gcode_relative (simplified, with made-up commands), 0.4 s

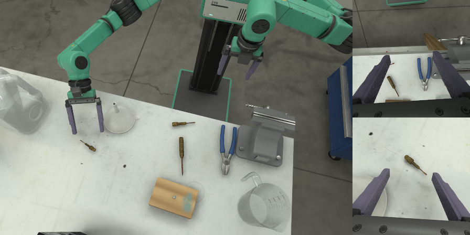R 622 -423 46, 67 21 -71, 30 -96 0, 80. L 390 22 201, 0 0 -100, 0 100 0, 80. Camera 886 -117 836, -43 -2 -90, -19 98 7

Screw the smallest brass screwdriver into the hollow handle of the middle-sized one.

T1 G91 G1 X16.4 Y6.9 Z-20.3 A-0.2 B-0.3 C0.2 S80.0
